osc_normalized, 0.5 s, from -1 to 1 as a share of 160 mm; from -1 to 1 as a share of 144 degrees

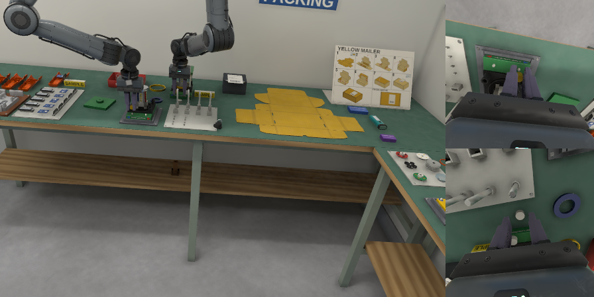R 324 -137 859, 0 0 -100, 0 100 0, 36. L 93 35 872, 0 0 -100, 0 100 0, 14. Base. Camera -1240 -282 1501, 86 -5 -51, 0 -100 9

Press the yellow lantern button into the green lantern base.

[0.000, 0.000, 0.000, 0.000, 0.000, 0.000, 0.24, -0.008, 0.001, -0.155, 0.000, 0.000, 0.000, 0.99, 0.000, 0.000, 0.000]
